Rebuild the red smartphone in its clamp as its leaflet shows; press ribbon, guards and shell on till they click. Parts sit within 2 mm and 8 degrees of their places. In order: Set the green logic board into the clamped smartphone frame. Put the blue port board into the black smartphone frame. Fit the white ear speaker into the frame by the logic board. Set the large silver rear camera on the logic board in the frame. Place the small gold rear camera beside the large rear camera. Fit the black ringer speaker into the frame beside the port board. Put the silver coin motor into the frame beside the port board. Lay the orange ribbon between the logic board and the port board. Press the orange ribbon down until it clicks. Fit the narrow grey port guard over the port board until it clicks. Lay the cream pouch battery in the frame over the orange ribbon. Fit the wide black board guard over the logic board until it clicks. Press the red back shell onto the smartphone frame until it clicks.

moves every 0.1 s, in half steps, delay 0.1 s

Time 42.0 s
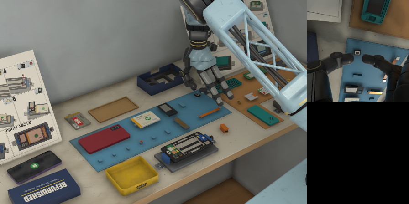C534 R545749637505600495570493429016t500479658i530623659m500519660r470624657e534618543

hold
hold
R501510498
R501520498
R501524498
R501518498
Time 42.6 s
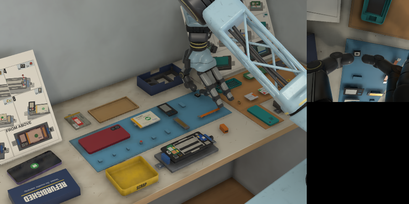C534 R545752637505600495570493429016t500479658i530623659m500519660r470624657e534619543

R500508500
R500502500
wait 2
Rt500502500i500502498m500499500
Rt500505500m500495500
hold
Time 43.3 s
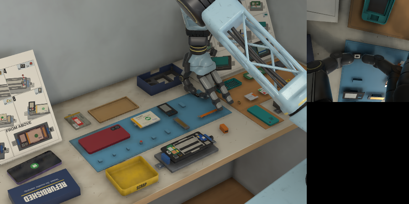C534 R545754637505600495570493429016t500479658i530623659m500518660r470624657e533620544

Rt500504500i500502498m500495500
Rt500499500m500499500
Ri500501499m500499499r500498502
R500500500r500497503
R500492500i500501499
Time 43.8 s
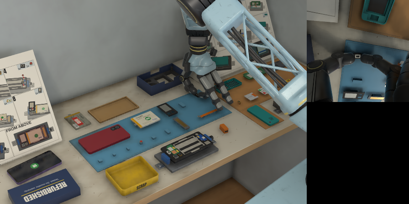C534 R545754637505600495570493429011t500481658i530621660m500516660r470624658e533620544

R501482498t500501500m500499500r500497502
R501474487500492500500r500499501
R501468470500484500500r500499501
R500462444498472499500
R501458422498460499500i500502498r500501499
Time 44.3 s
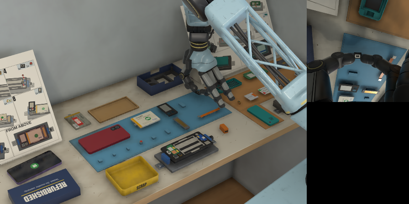C534 R546748632506600496576493435011t500482658i530620661m500515660r470621660e534615541

R503464400500448500500m500498499
R504474386500442500500r500501499
R502486381498438499500r500499501
R502496381498438499500
R502500381498438499500
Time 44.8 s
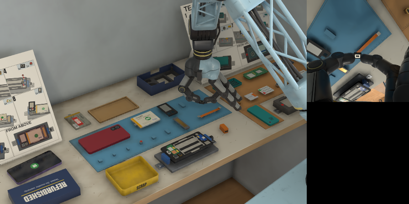C534 R546741604507600499598493482010t500482658i530618663m500515660r470622660e542594522

R502500381499438497500r500501499
R502500381498438499500
R503502384498440499500
R505506396498448499500r500499500
R501512410498456499500
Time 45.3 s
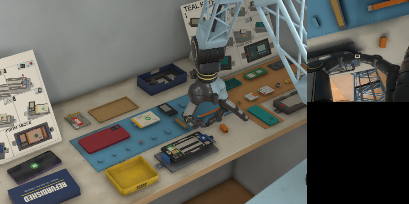C534 R547741572506600503592493538010t500481658i530618663m500515660r470622659e555579506

R500516436498466499500
R503516460498478499500
R501512482
hold
R500500500
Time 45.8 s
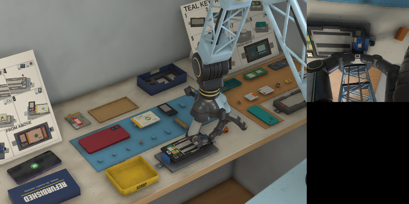C534 R547745560506600504581493558010t500481658i530618663m500515660r470620660e559575501

hold
hold
R499502502493500496500
R499506502487498490500
R500508500
R500506500497500498500
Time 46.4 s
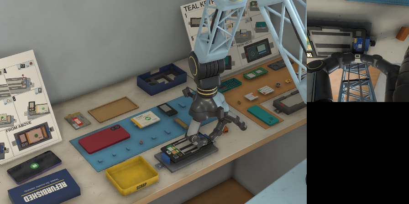C534 R547746560510599498581493559010t500481658i530618663m500515660r470620660e556577502

hold
hold
hold
Ri500502498m500499500
Rt500500501i500501500m500499500
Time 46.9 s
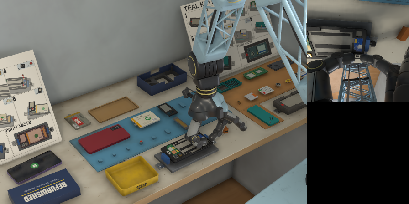C534 R547746560510599498581493559010t500481658i530618663m500515660r470620660e556578503

Rt500499500m500501500
Ri500501499
Rt500498500m500502500
Rt500497500i500498502m500502500
Ri500498501
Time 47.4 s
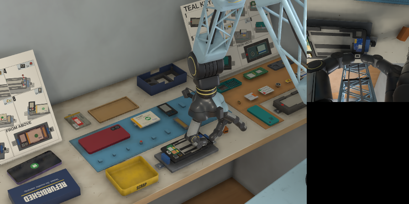C534 R547746560510599498581493559012t500481658i530618662m500517660r470620660e555578503

Rt500497501i500500501
R500496500i500501499
R500488500t500498501
R493480500t500500501i500504497m500501500r500501499
R480480502t500501500i500505496r500503498
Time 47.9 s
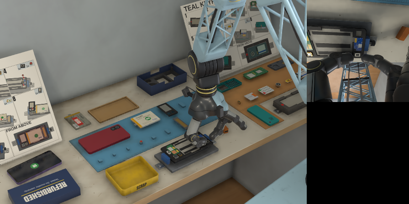C534 R547744560510599498581493559016t500478658i530618663m500518660r470620660e556577503

R458486505501500503500t500505500i500506495m500497500r500504497
R432494509t500502499i500503497m500498499r500502499
R412498511500500504500i500501499r500499501
R394500515500500507500t500502500i500502498m500498500r500501500
R384498516502500508500t500500499i500502498m500499500r500499501
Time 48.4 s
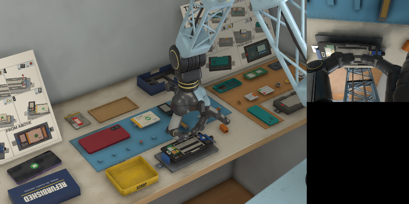C534 R530742562508600498581495559012t500481658i530621660m500516660r470623658e553578500

R383498515502500508500r500499501
R390506515502500508500t500499500i500503497r500500499
R402522513t500501500i500503497m500499499r500500499
R422528510501502505500i500502498m500499500r500500499
R448526507501502505500t500501500r500502498
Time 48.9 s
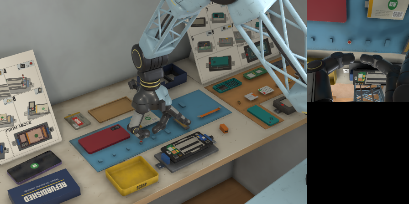C534 R501745566503600499581498558010t500481657i530620661m500515660r470620661e540587500

R474516506r500503497
Ri500505495r500506495
Ri500505496r500505495
Rt500501500i500503497
Ri500503497r500503497
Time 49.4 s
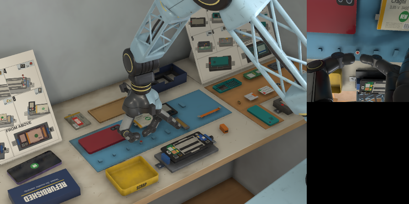C534 R496748567501600500582499558009t500482657i530620661m500514660r470622660e536591502

R500500500i500505496
R500502500i500505496
R500510500
R500518500i500504497
R500520500
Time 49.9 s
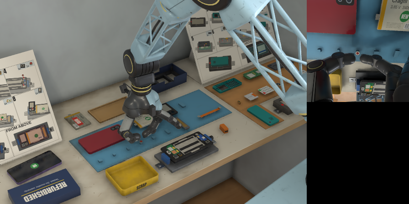C534 R496749567501600500582499558008t500483657i530623659m500514660r470625657e536591502

R502518501
R502510501
R500504500
hold
hold
Rt500501500m500499500
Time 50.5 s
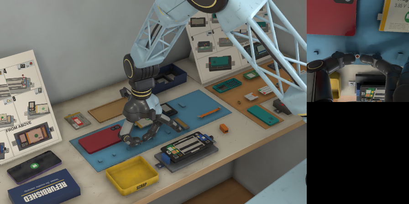C534 R496752567501600500582499558008t500483657i530624658m500514660r470624657e534593504

Rt500505500m500495500
hold
Rt500504500m500495500
Rt500499500m500499499
Ri500499500r500498502
R500498500t500500499r500497503
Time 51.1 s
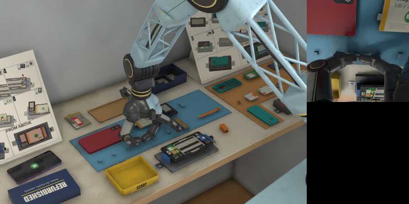C534 R496752567501600500582499558002t500485658i530624658m500511661r470624657e534593504

R500490500m500499500
R503482499i500503498r500497502
R513476501r500499501
R527470502r500499501
R546462504
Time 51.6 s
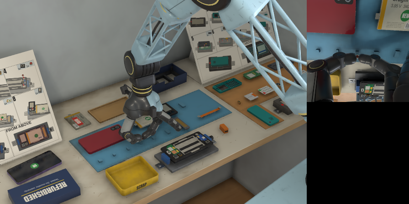C534 R497749567501600500582499558003t500485658i530621661m500511660r470621660e536591503

R568458507i500499500r500500499
R586470508i500499501r500501499
R597488508i500499501r500500499
R600498507i500499501r500499501
R599500509i500499500m500498499r500499501
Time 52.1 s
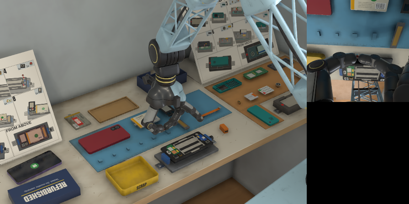C534 R516741568500600500582500558003t500485658i530622660m500511660r470621660e549581503

R590506508
R575514507i500500499
R554518503
R534518501
R518512501
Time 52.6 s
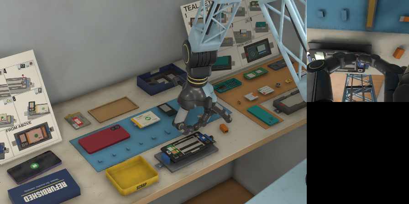C534 R538743570500600500582500558003t500485658i530620660m500511660r470620661e558578509

Ri500501500
hold
hold
R499504502
R499506502
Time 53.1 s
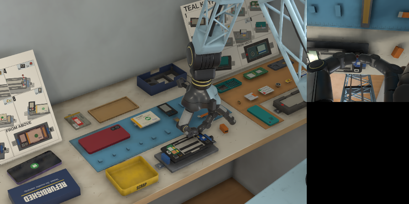C534 R540745570501600500582499558003t500485658i530621660m500511660r470620661e558578510

R500506500
R500504500
Re497502498
hold
R500500500
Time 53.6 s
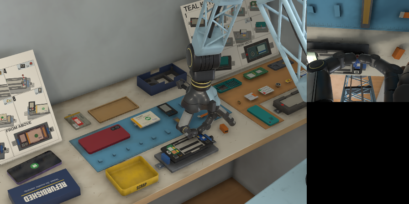C534 R540746570501600500582499558003t500485658i530621660m500511660r470620661e557579510

hold
Rm500499499
Rm500499500
Rt500499500m500501500
hold
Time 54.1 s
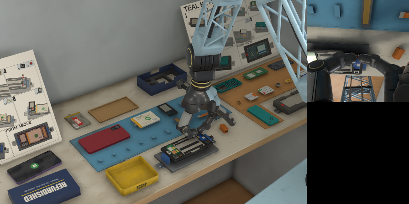C534 R540746570501600500582499558003t500485658i530621660m500511660r470620661e557579510

Rt500498500m500502500
Rt500498500m500502500
Rm500502500
Rt500500499
Rt500501500
R500492500
R502482501500498500500
